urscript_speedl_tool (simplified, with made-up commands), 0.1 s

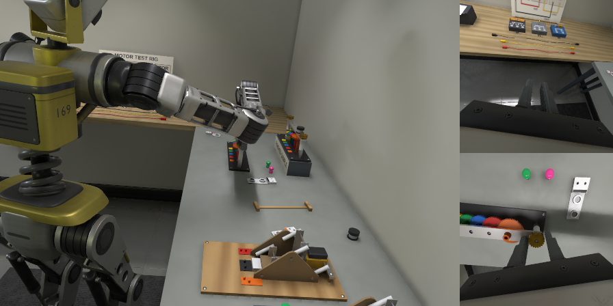R 90 436 1182, 0 100 0, 35 0 -94, 35. L -642 282 1335, 15 62 77, 98 0 -19, 17. Base. Camera 535, 4 37 93, 99 -10 0

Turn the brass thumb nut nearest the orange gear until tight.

right: speedl(in_tool([0.003, 0.131, -0.071, 0.02, 0.19, -0.07]), a=5)
right: rq_move(144)
left: speedl(in_tool([0.000, 0.000, 0.000, 0.00, 0.00, 0.00]), a=5)
left: rq_move(216)
set_base([0.000, 0.000, 0.00])
